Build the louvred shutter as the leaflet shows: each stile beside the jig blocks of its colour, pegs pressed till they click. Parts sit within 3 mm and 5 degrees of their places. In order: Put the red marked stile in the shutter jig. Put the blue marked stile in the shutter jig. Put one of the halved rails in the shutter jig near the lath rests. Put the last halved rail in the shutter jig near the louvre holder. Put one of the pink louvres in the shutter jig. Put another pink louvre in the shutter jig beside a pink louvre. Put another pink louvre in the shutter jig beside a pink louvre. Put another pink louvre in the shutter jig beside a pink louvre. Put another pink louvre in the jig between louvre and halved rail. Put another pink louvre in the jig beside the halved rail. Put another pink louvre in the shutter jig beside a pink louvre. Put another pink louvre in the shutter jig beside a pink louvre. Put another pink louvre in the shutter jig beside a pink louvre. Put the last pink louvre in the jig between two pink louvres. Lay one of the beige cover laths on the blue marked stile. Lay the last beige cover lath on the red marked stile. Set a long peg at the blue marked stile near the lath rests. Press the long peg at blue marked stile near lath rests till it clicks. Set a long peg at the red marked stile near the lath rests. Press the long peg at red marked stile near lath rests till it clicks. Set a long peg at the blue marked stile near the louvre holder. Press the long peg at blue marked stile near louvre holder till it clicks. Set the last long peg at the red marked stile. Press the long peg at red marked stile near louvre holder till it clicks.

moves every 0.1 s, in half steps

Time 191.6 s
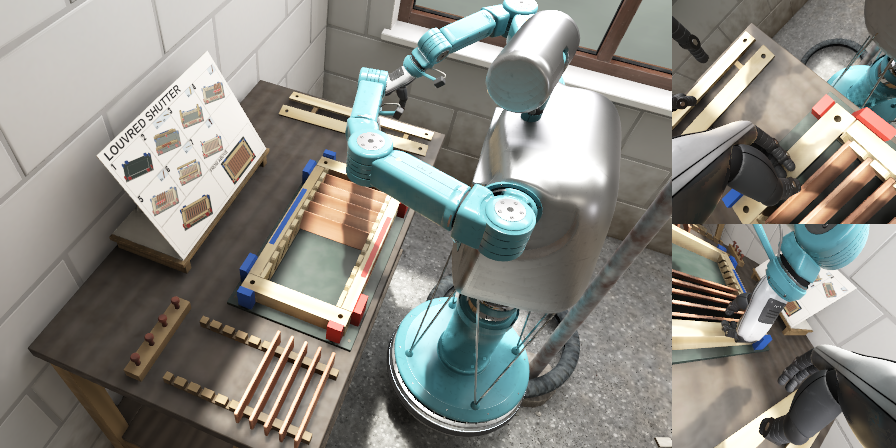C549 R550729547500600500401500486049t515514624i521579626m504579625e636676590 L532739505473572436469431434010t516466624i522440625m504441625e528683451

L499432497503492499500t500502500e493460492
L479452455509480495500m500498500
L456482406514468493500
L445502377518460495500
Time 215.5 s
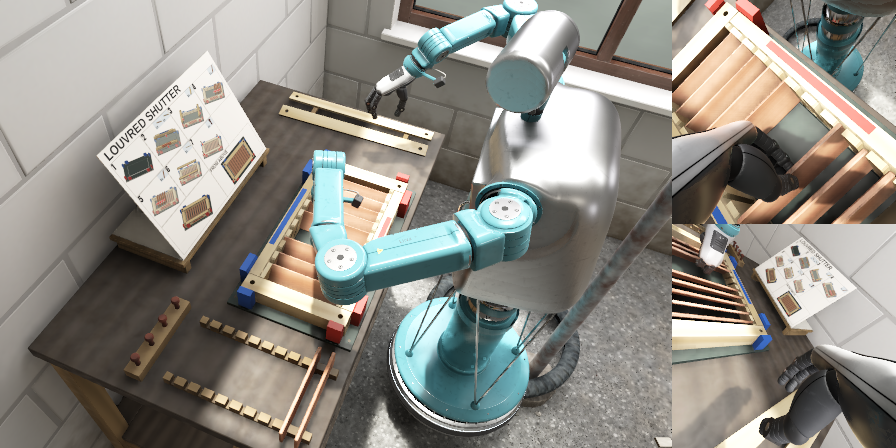C549 R550729547500600500401500486049t515514624i521579626m504579625e636676590 L506749439474572436470431435002t515461624i520444625m505444625e514694385

L495508491
hold
L500500500
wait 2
Lt501493498i500505499m500503499
L501498503t501500500i500501500m500501500
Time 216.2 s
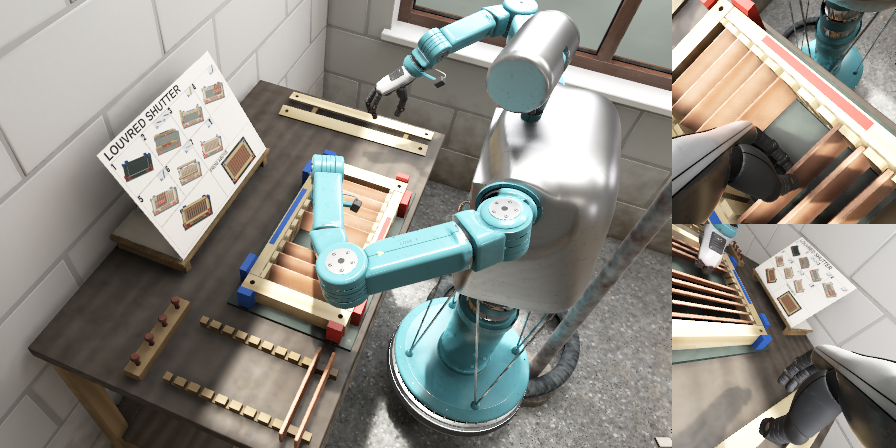C549 R550729547500600500401500486049t515514624i521579626m504579625e636676590 L506750438474572436470431435002t515461624i521444625m505444625e515694384

L501496503t500501500i500499500m500499500
L502494505t500501500i500498500m500498500
L506486512t500501500i500498500m500497500
L508472517t500499500i500501500m500501500
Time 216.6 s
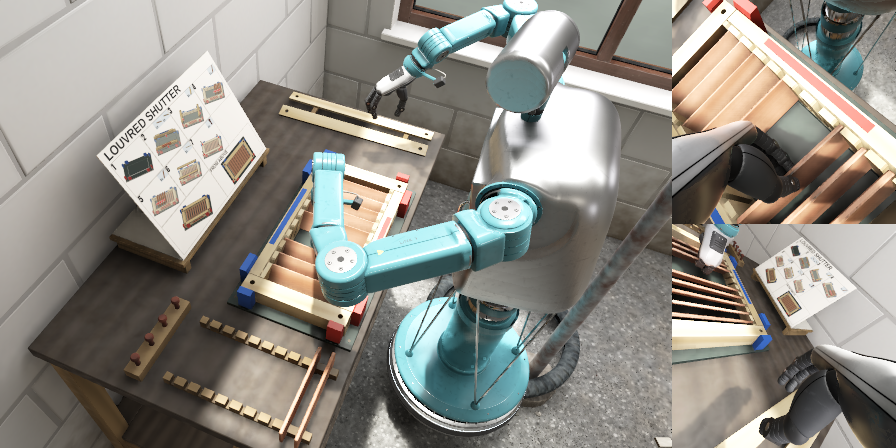C549 R550729547500600500401500486049t515514624i521579626m504579625e636676590 L506749439474572436470431435006t515464625i521442625m504442626e514694385

L506446512501496498500t500503500i500497500m500497500e494470508
L503428495505488498500t500504500m500496500
L494444453513470495500
L485476409523452493500
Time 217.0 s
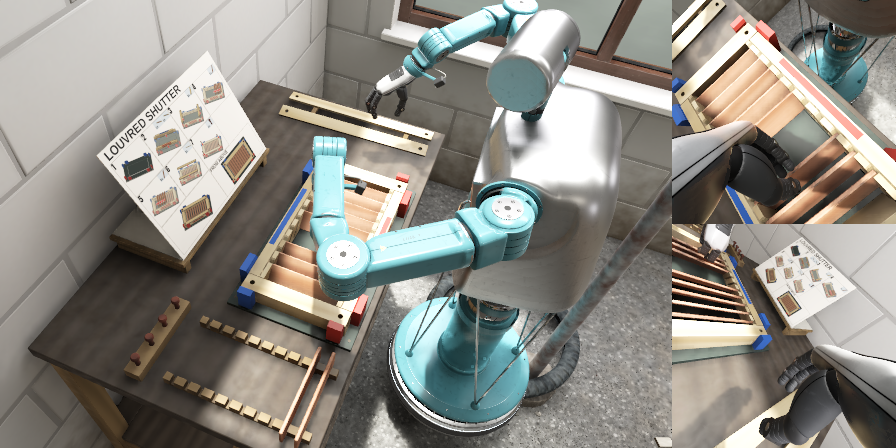C549 R550729547500600500401500486049t515514624i521579626m504579625e636676590 L507737437481575437476434429012t515467625i521439625m504439626e515688381

L481496385529440496500i500499500
L481500381529438498500t500501500
L483502381529440500500
L482504379527440504500
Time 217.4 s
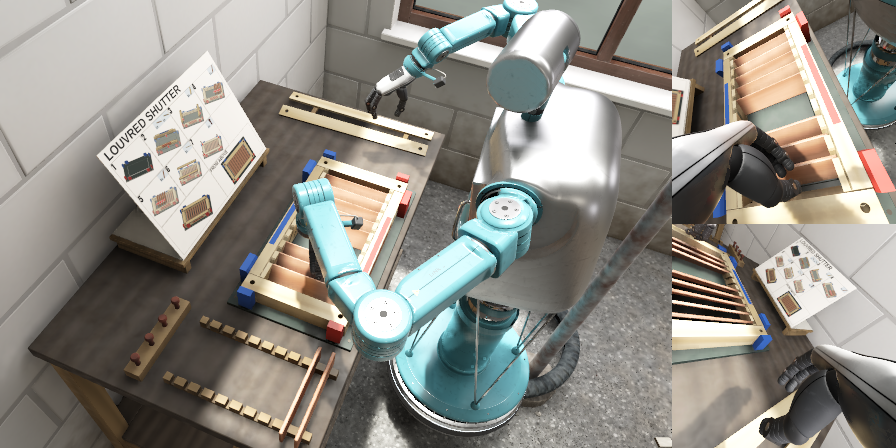C549 R550729547500600500401500486049t515514624i521579626m504579625e636676590 L504737414507587452509451413014t515468624i521439625m504438626e531687352

L483504377527440508500
L484502380528440511500
L486502380524440514500
L487504379523438517500e621460449
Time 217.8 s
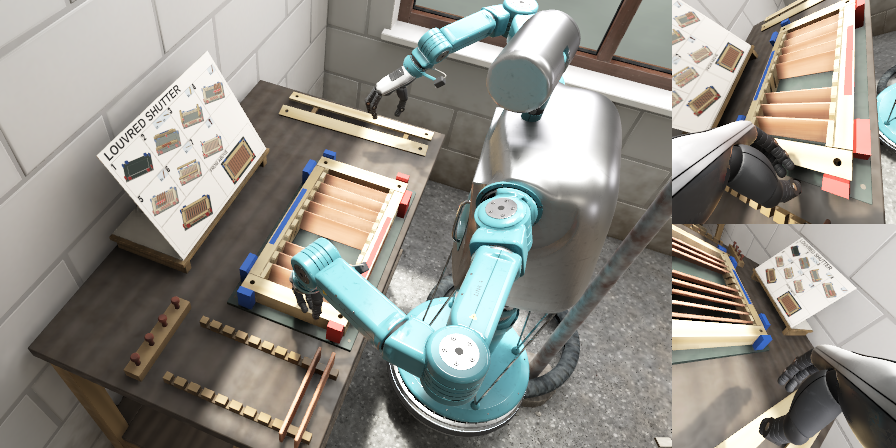C549 R550729547500600500401500486049t515514624i521579626m504579625e636676590 L501738393516595472544468416015t515468625i521438625m504438626e556678333

L488504379522438519500
L490504380521440521500
L491504387517444521500
L492504399512448521500
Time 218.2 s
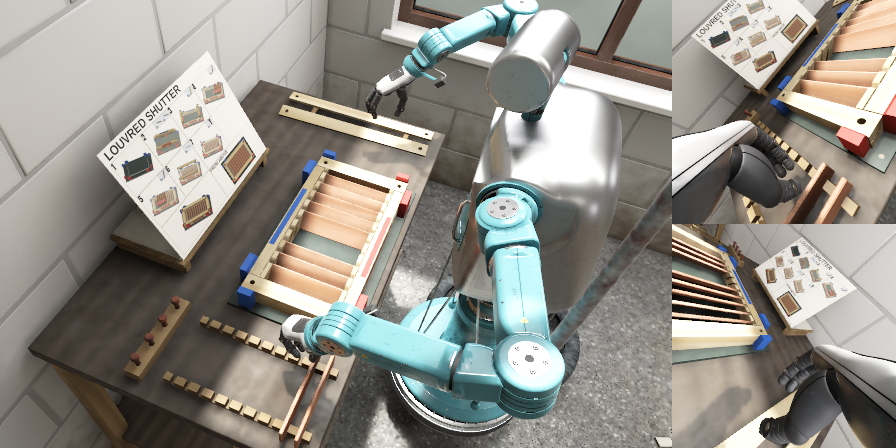C549 R550729547500600500401500486049t515514624i521579626m504579625e636676590 L499739366509600495582490444015t515468625i521438625m504438626e578672328

L494504424508462517500
L496504452504476511500
L498502477502488505500
hold
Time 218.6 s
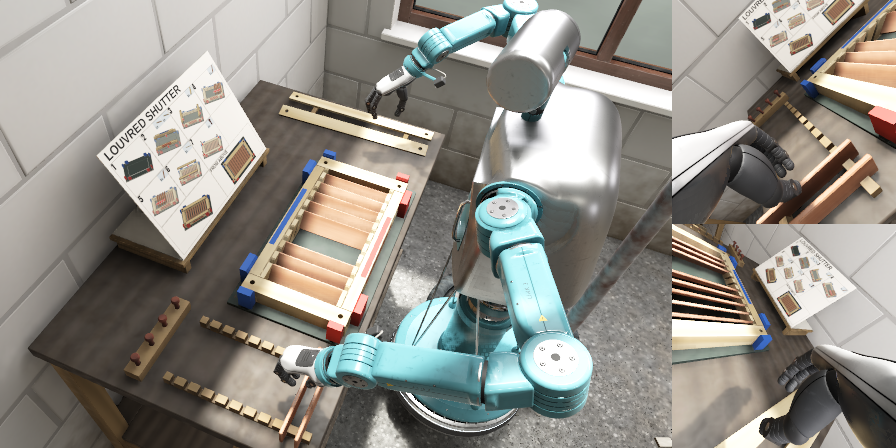C549 R550729547500600500401500486049t515514624i521579626m504579625e636676590 L497740355500600501592500462015t515468625i521438625m504438626e585670328

hold
hold
L499512502
L499526502
